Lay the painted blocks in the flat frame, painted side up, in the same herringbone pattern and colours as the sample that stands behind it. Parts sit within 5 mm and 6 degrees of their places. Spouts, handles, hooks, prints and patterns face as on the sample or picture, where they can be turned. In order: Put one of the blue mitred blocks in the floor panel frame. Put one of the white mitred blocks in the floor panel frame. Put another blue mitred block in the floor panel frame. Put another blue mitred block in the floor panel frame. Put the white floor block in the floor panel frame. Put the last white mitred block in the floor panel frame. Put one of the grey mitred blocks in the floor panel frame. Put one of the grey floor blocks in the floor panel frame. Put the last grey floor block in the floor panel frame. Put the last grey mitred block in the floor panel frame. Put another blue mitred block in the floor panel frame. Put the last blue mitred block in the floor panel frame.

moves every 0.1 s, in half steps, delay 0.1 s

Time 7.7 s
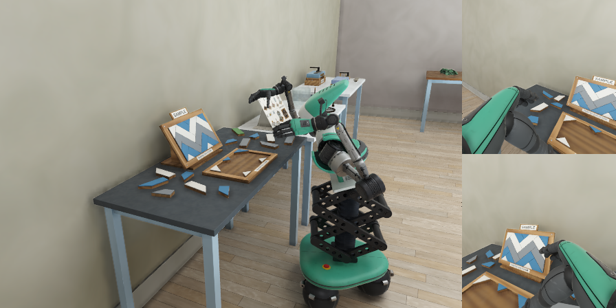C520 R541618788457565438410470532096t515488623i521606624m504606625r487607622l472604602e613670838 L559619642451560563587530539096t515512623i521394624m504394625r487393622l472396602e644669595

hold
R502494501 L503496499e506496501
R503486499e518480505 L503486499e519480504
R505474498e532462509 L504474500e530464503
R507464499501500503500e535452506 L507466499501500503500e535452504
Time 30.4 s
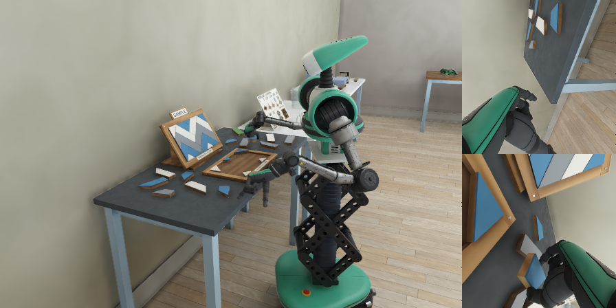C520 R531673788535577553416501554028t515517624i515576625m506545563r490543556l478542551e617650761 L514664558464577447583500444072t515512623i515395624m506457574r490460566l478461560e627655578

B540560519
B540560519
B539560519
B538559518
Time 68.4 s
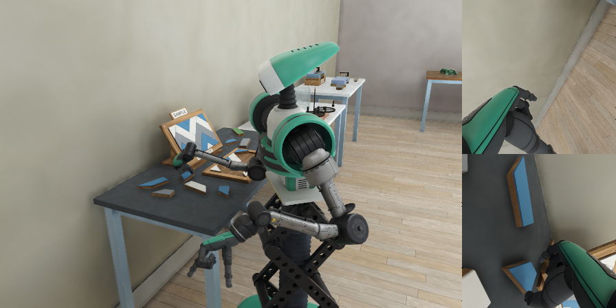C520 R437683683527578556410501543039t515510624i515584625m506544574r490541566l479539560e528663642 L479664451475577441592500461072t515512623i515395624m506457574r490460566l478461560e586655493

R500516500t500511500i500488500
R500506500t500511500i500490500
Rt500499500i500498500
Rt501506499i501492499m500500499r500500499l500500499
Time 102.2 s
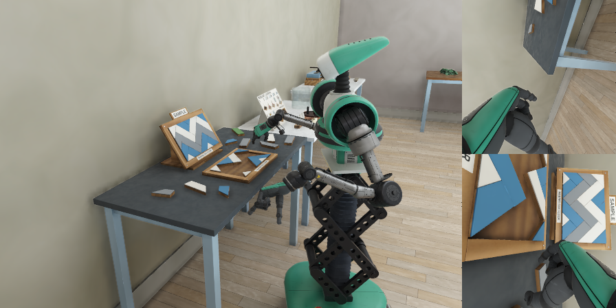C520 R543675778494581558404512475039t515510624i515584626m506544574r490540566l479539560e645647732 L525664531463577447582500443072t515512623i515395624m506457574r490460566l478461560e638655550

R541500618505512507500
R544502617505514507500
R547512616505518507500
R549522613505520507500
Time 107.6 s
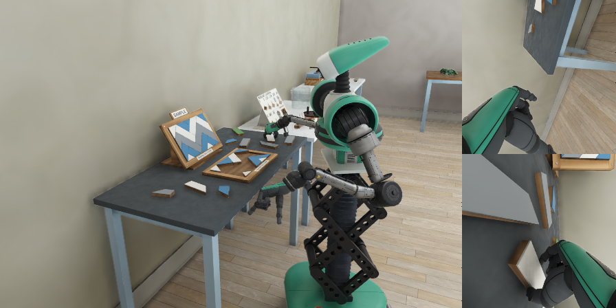C520 R565688832503576565400500505028t515517624i516576625m506544572r490541564l479540558e640644738 L524664531463577447582500443072t515512623i515395624m506457574r490460566l478461560e638655550

Rm500500497
Rm500500497r500500497l500500498
Ri501482496m500500497r500500497l500501498
hold
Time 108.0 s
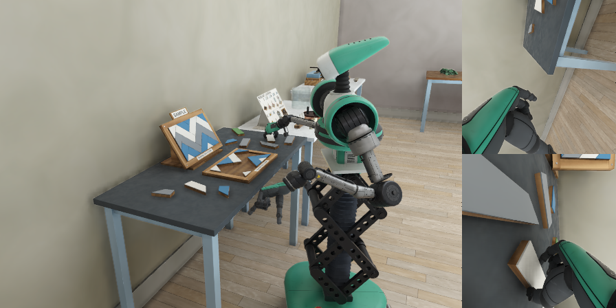C520 R565688832503576565400500505028t515517624i516576625m506544568r490540561l479540555e640644738 L525664531463577447582500443072t515512623i515395624m506457574r490460566l478461560e638655550

Rm500500497r500501497l500501498
R500498500
R500490500
R500476500t503520496m500501498r499501499l500501498e500500500
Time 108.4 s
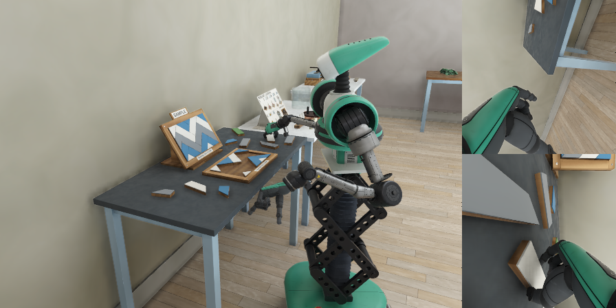C520 R565687832504576564400501505028t515517624i515576625m506544564r491541557l478541552e640644738 L524664531463577447582500443072t515512623i515395624m506457574r490460566l478461560e638655550

R496460495500498500500e502498501
R489448487500494500500
R476448466500484500500t501520496r500501499
R460454445500474500500
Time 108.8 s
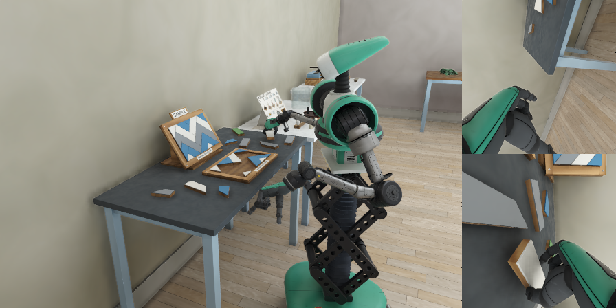C520 R562677828500576565400501499028t517517624i515576625m506545563r490542556l478542551e642642738 L524664531463577447582500443072t515512623i515395624m506457574r490460566l478461560e638655550

R447474426500464500500
R437492412500456500500
R435500403500454500500
R436500402498454499500
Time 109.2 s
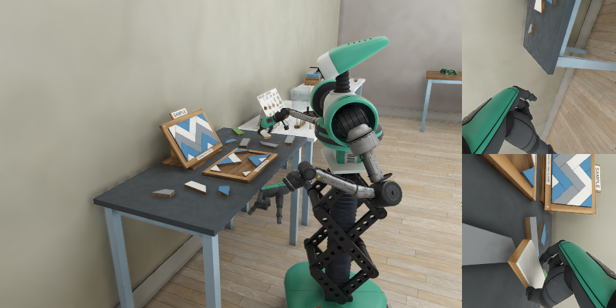C520 R551674813483576563404501473028t517517624i515576625m506545563r490543556l478542551e644641738 L525664531463577447582500443072t515512623i515395624m506457574r490460566l478461560e638655550

R438500403498452499500
R440500404500452500500
R441500402499452502500
R442500400499452502500t499520496
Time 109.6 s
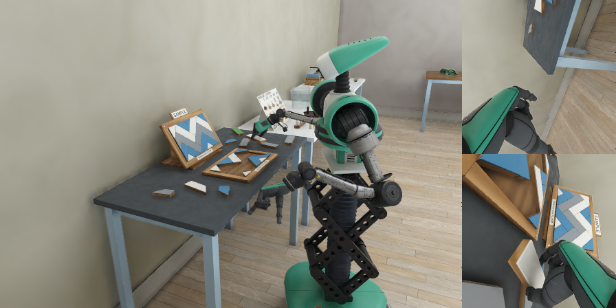C520 R537674791463576553419501442028t517517624i515576625m506545563r490543556l478542551e644641739 L524664531463577447582500443072t515512623i515395624m506457574r490460566l478461560e638655550

R443500398498452499500
R444498399498454499500
R447500399499454502500
R447500399499452502500
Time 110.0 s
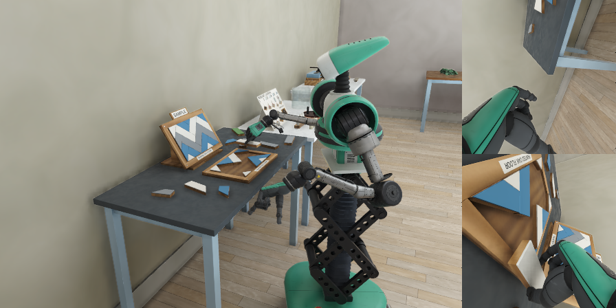C520 R524674769448577537444501417028t515517624i515576625m506545563r490543556l478542551e638640742 L524664531463577447582500443072t515512623i515395624m506457574r490460566l478461560e638655550

R448500397497452501500
R450498398498452499500
R453500397500454500500
R454500395499454502500
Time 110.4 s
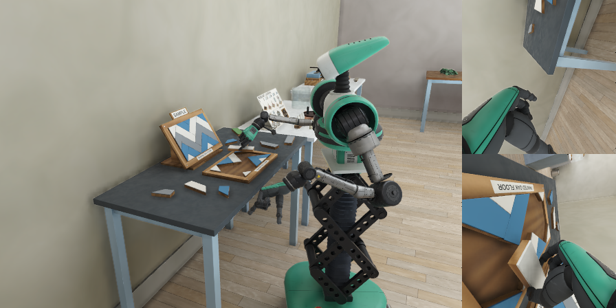C520 R512674746438577516476501403028t515517624i515576625m506545563r490543556l478542551e627640745 L524664531463577447582500443072t515512623i515395624m506457574r490460566l478461560e638655550

R455498394497452501500
R455498396498454499500
R460508404500458500500
R465516411499462502500t502520496
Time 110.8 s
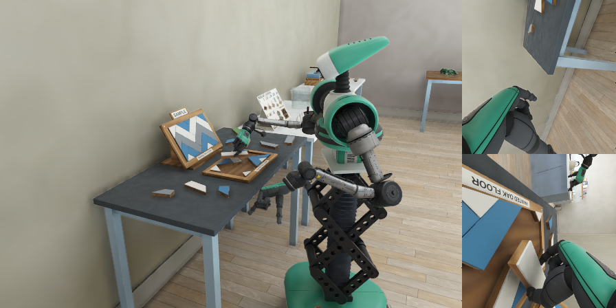C520 R502675722436577493511500401028t515517624i515576625m506545563r490543556l478542551e611641744 L524664531463577447582500443072t515512623i515395624m506457574r490460566l478461560e638655550

R476516433499472502500
R486510460500482500500
R494506483
hold
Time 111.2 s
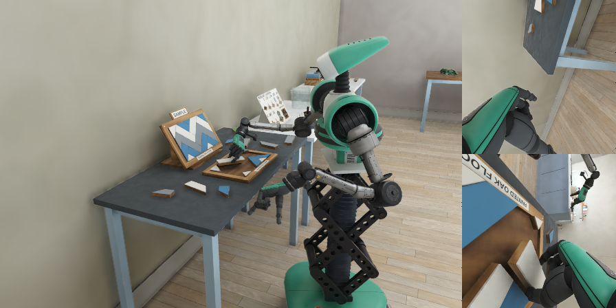C520 R497678709439577481529500404028t515517624i515576625m506545563r490543556l478542551e599643738 L524664531463577447582500443072t515512623i515395624m506457574r490460566l478461560e638655550

hold
hold
hold
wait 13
R502506501
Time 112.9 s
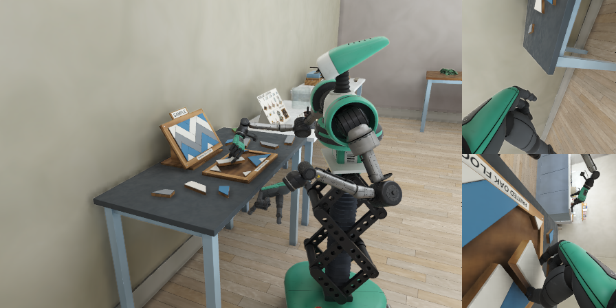C520 R497678709439577481529500404028t515517624i515576625m506545563r490543556l478542551e599643738 L524664531463577447582500443072t515512623i515395624m506457574r490460566l478461560e638655550

R503512502502500501500
R503516502
R503516499503500502500
R500514496511500504500
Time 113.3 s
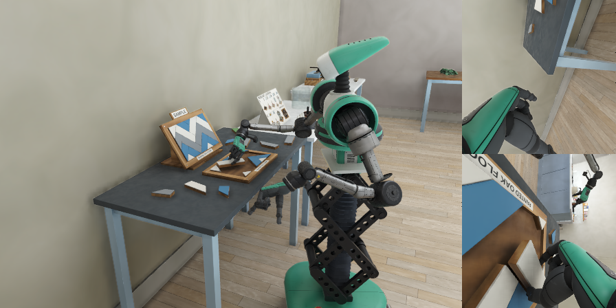C520 R498681709438576482529501404028t515517624i515576625m506545563r490543556l478542551e600644738 L524664531463577447582500443072t515512623i515395624m506457574r490460566l478461560e638655550

R501512494521498507500
R501508494526500508500
R501504494523500508500
R499500497515500506500
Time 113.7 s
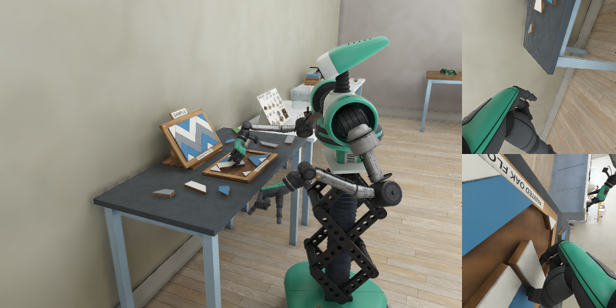C520 R498683708434575495529519406028t515517624i515576625m506545563r490543556l478542551e602643739 L524664531463577447582500443072t515512623i515395624m506457574r490460566l478461560e638655550

R500498500
hold
hold
hold
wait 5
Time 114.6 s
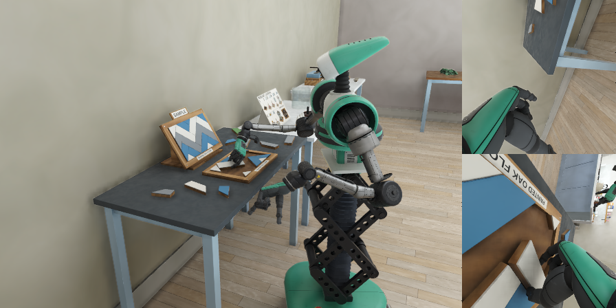C520 R498683708433574497528521407028t515517624i515576625m506545563r490543556l478542551e602643739 L524664531463577447582500443072t515512623i515395624m506457574r490460566l478461560e638655550

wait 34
R500500500t501515497i502486498
R500502500t500505500i500495500
Rt500499500i500501500
Rt500498500
R499500506t500498500i500501500
R498500512t500497500i500503500m500500502r500499502l500499501
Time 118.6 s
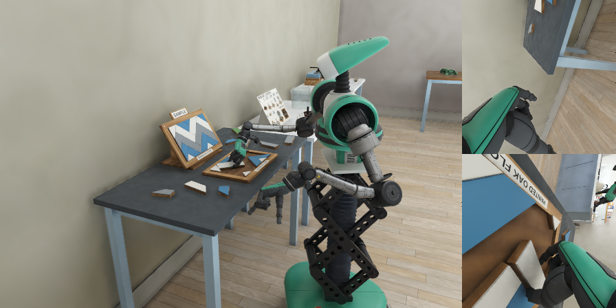C520 R497684708433574497528521407030t516516624i515577625m506545563r490543556l478542551e602643739 L524664531463577447582500443072t515512623i515395624m506457574r490460566l478461560e638655550

R498500512t500494500i500506500m500499506r500497503l501497503
R498498508i500506500m500498507r500498506l500499504
R498496503i500505500m500499507r500499504l500499503
R499492502i500501500m500500505l501500505
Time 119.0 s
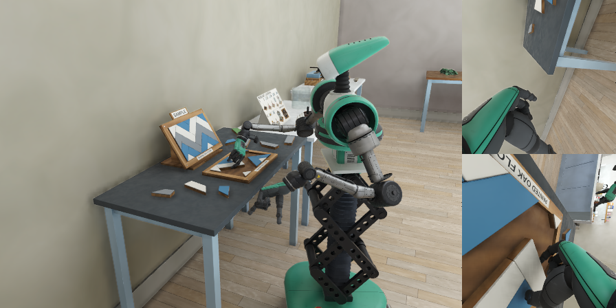C520 R497684711433574497528521407038t515511624i515583625m506544568r490540559l478540553e602643739 L524664531463577447582500443072t515512623i515395624m506457574r490460566l478461560e638655550

R500484500i500499500m500500504r500501504l501499504
R498474496r500500504l501500504
R489464482498508499500l500500502
R479460465497516498500r500500502
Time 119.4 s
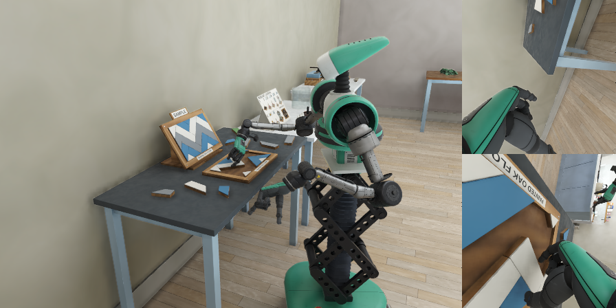C520 R497680710433574497528521407039t516509624i515584625m506543574r490540564l479539558e601642740 L524664531463577447582500443072t515512623i515395624m506457574r490460566l478461560e638655550

R460474436494528499500
R444492413493538501500
R435500396490546501500
R430500389489550503500e450534419
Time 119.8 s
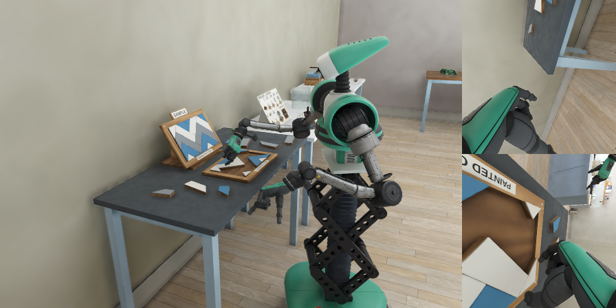C520 R487675696434575509505517402039t516509624i515584625m506543574r490540566l479539559e592646731 L525664531463577447582500443072t515512623i515395624m506457574r490460566l478461560e638655550

R429500386489552503500e445532402
R427500385490550506500e445524391
R426508387490550506500e447514383
R429518386492550507500e444494392
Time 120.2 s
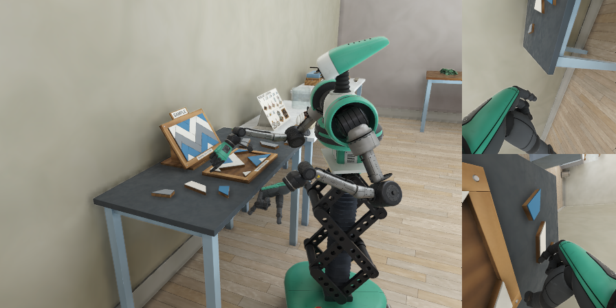C520 R471676672440575528468509406039t516509624i515584625m506543574r490540566l479539559e580651708 L524664531463577447582500443072t515512623i515395624m506457574r490460566l478461560e638655550

R434524394493548508500e440474411
R442522407493542508500e443462422
R460518433494528506500e460468436
R475514458497516505500e479480451
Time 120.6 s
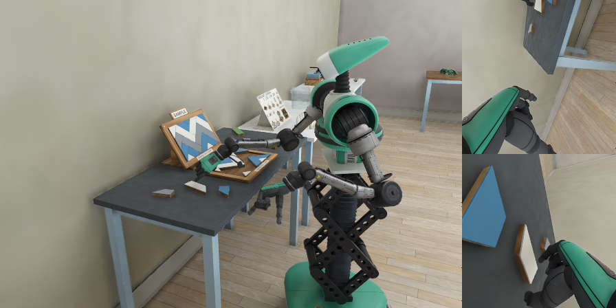C520 R458680653448575541440503420039t516509624i515584625m506543574r490540566l479539559e570646694 L524664531463577447582500443072t515512623i515395624m506457574r490460566l478461560e638655550

R489510482
hold
R499500502500502500500
hold
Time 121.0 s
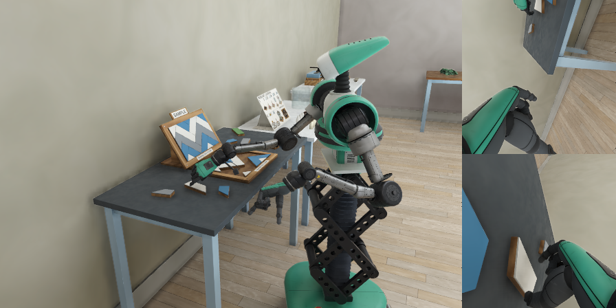C520 R455681648450574544435501424039t516509624i515584625m506543574r490540566l479539559e567643687 L524664531463577447582500443072t515512623i515395624m506457574r490460566l478461560e638655550

R500500500
hold
hold
hold
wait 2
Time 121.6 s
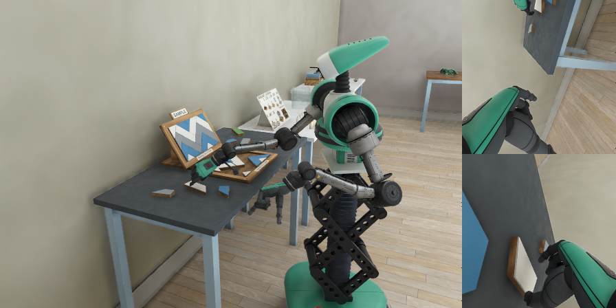C520 R455682648450574545434501425039t516509624i515584625m506543574r490540566l479539559e567643687 L524664531463577447582500443072t515512623i515395624m506457574r490460566l478461560e638655550

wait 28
R502518501
R501532503501500503500t499503500i500497500
R502528501t499508500i500491500
R500516500t499512500i500488500
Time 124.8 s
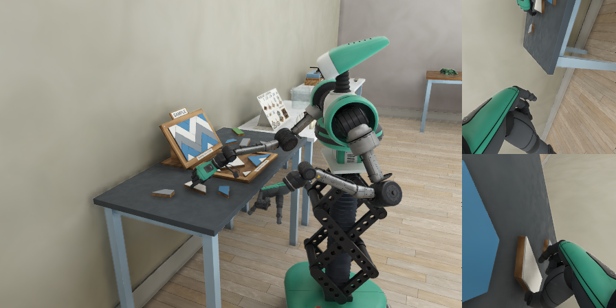C520 R455686648450574545434501425037t515511624i515582625m506543574r490540566l479539559e567643686 L524664531463577447582500443072t515512623i515395624m506457574r490460566l478461560e638655550

Rt500511500i500490500
Rt501500500i501498500
Rt502507499i502491498m500500498r500500498l500500499
Rt502515497i502483496m500500497r500500497l501500497
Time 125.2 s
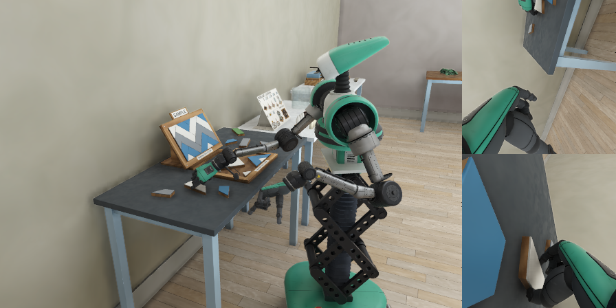C520 R455687648449574545434500425029t515515625i515576625m506543573r490540566l479539559e568644686 L525664531463577447582500443072t515512623i515395624m506457574r490460566l478461560e638654550

Rt502518497i502482496m500500497r500500497
Rt502520496i502481496m500500497r500500497l501501497
Rt501520496m500500497r500500497
Rm500500497r500500497l500500498
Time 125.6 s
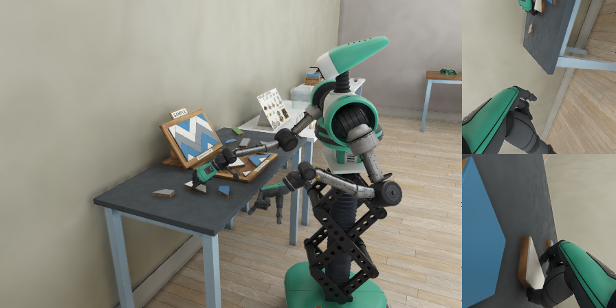C520 R455687648449574545434500425028t515516624i515575625m507543570r490540562l479540556e568644686 L524664531463577447582500443072t515512623i515395624m506457574r490460566l478461560e638655550

Rm500500497r500500497l500500498
hold
Rm500500497r500501497l500501498
hold
R500490500
R500478500m500501498r499501499l500501499
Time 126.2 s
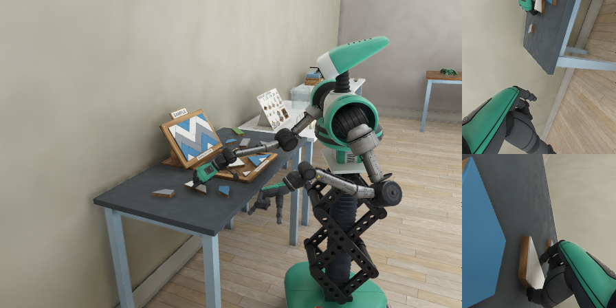C520 R455687648449574545434500425028t515516624i515575625m507543565r490541557l479541552e568644686 L524664531463577447582500443072t515512623i515395624m506457574r490460566l478461560e638655550

R502462505500498500500
R506450517500496500500
R515448543500490500500m500501499r500501499l500500499e507506561
R528454569500484500500e515504598
